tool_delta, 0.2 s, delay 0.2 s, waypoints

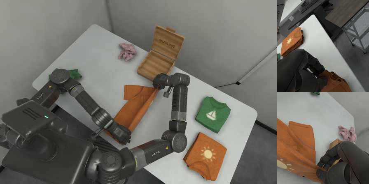R 115 964 457, 0 100 0, -80 0 59, 2, tips 17 43 123, 21 59 126, 4 59 125, -12 53 122, -27 55 109. L -100 962 140, 0 100 0, -82 0 57, 0, tips 14 -46 121, 18 -60 125, 3 -57 124, -12 -54 122, -28 -55 109. Base. Camera 1072, -1 91 41, 100 1 0

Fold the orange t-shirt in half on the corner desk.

R492456540500501500499t503526487i499482493m500490496r500500500l500500500 L494456540500500500500t504478489i502519493m501506497r500499500l500500500 B501500500
